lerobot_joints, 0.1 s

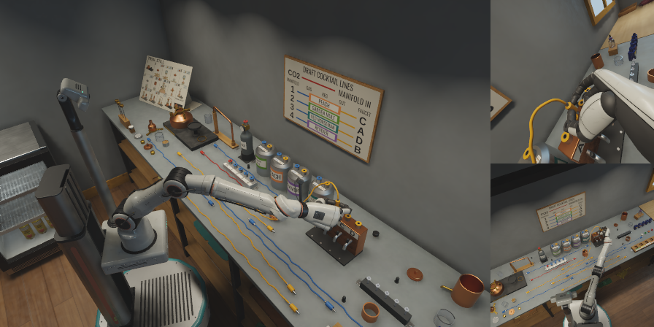R joints 24 46 61 66 27 -12, 954 -227 1012, 68 58 -44, 63 -77 -4, 3, tips 24 49 153, 28 82 157, 9 65 89, -14 62 79, -32 60 72. Torso joints 388. Base. Camera 412 -1142 2029, 13 78 -61, 98 -21 -6
{"j1.pos": 24.0, "j2.pos": 45.6, "j3.pos": 61.1, "j4.pos": 65.6, "j5.pos": 27.0, "j6.pos": -12.1, "grip.pos": 2, "thumb_x.pos": 24.0, "thumb_y.pos": 49.4, "thumb_z.pos": 153.4, "index_x.pos": 28.4, "index_y.pos": 82.1, "index_z.pos": 156.7, "middle_x.pos": 9.0, "middle_y.pos": 64.6, "middle_z.pos": 88.6, "ring_x.pos": -14.2, "ring_y.pos": 61.5, "ring_z.pos": 79.4, "little_x.pos": -31.7, "little_y.pos": 59.7, "little_z.pos": 71.8, "t1.pos": 387.8, "forward.pos": 0.0, "left.pos": 0.0, "turn_left.pos": 0.0}

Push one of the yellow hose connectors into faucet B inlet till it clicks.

{"j1.pos": 23.4, "j2.pos": 47.3, "j3.pos": 62.5, "j4.pos": 83.8, "j5.pos": 27.0, "j6.pos": -25.4, "grip.pos": 0, "thumb_x.pos": 27.4, "thumb_y.pos": 71.5, "thumb_z.pos": 142.9, "index_x.pos": 30.3, "index_y.pos": 60.1, "index_z.pos": 142.7, "middle_x.pos": 9.0, "middle_y.pos": 64.5, "middle_z.pos": 88.7, "ring_x.pos": -14.4, "ring_y.pos": 61.7, "ring_z.pos": 79.5, "little_x.pos": -31.2, "little_y.pos": 60.3, "little_z.pos": 71.2, "t1.pos": 387.8, "forward.pos": 0.0, "left.pos": -0.2, "turn_left.pos": 0.0}
